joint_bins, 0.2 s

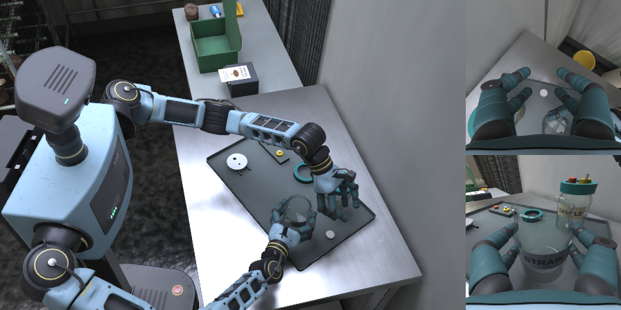R joints 63 19 -94 70 14 17 142, 569 125 64, 34 92 -17, 94 -35 0, 72, tips 19 -44 131, 19 44 131, -19 44 131, -19 -44 131. L joints 61 21 -43 74 -128 73 -91, 681 92 160, 53 -37 -77, -57 -82 0, 38, tips 19 27 131, 19 -27 131, -19 -27 131, -19 26 131. Torso joints 750. Base. Camera 482 -522 1118, -9 62 -78, 99 13 -1

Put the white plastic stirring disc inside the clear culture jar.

129 129 128 131 128 126 129 130 128 128 128 128 128 128 128 127 128 128 128 128 129 127 128 126 128 128 127 86 128 128 128 128 128 128 128 128 128 128 128 128 128 128 128 128
